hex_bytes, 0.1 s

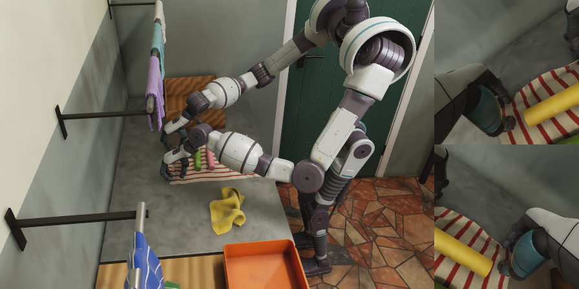R -210 1092 1432, -1 100 0, -100 -1 -10, 28, tips 21 34 153, 29 82 154, 6 82 154. L -187 1092 1225, 0 100 0, 99 0 10, 27, tips 21 -34 153, 30 -82 154, 6 -82 154. Base. Camera 1913, 0 60 80, 100 1 0

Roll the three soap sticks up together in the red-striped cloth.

800800800800800800C38800800800800800800800800800800800800800800800C2A80080F800800800800800800800800800800
